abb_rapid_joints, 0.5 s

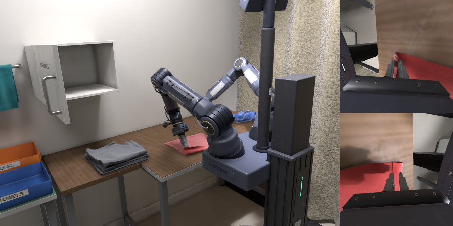R joints 7 58 18 94 -30 68 -53, 387 -124 55, -49 2 -87, -87 4 49, 14. L joints 4 59 17 91 -30 70 -58, 399 123 56, -49 2 -87, 87 -4 -49, 11. Torso joints 537. Base. Camera -707 957 665, 80 -53 -28, -57 -82 -6
T_ROB_R: MoveAbsJ [6.6,57.6,18.4,93.7,-29.8,68.0,-53.2], vmax, fine, tool0;
T_ROB_R: g_MoveTo 13.9;
T_ROB_L: MoveAbsJ [3.9,58.5,16.6,90.9,-29.9,69.9,-58.0], vmax, fine, tool0;
T_ROB_L: g_MoveTo 11.3;
Set_torso [537.0];
Set_base [0.0,0.0,0.0];

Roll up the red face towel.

T_ROB_R: MoveAbsJ [0.2,46.7,13.3,113.5,-42.1,43.0,-38.0], vmax, fine, tool0;
T_ROB_R: g_MoveTo 29.3;
T_ROB_L: MoveAbsJ [-0.6,47.4,12.8,110.7,-41.4,44.6,-45.6], vmax, fine, tool0;
T_ROB_L: g_MoveTo 28.3;
Set_base [-0.1,0.1,0.0];
